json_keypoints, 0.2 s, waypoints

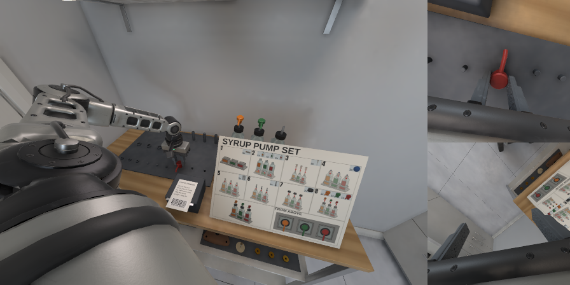R 371 -284 432, 0 0 -100, 0 100 0, 110. L 318 502 36, 0 0 -100, -51 86 0, 29. Base. Head 44 40. Camera 101 60 545, 55 54 -64, 70 -71 0
{"right": {"points": [370.7, -283.8, 552.2, 370.7, -348.8, 432.2, 370.8, -218.8, 432.2]}, "left": {"points": [318.4, 502.6, 156.2, 305.9, 523.0, 36.1, 331.0, 481.0, 36.4]}, "base": [0.0, 0.0, 0.000], "head": [0.776, 0.690]}

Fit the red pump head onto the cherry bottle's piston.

{"left": {"points": [317.7, 501.8, 156.4, 307.5, 520.4, 36.4, 329.5, 483.6, 36.5]}, "base": [0.0, -0.1, 0.000], "head": [0.773, 0.690]}
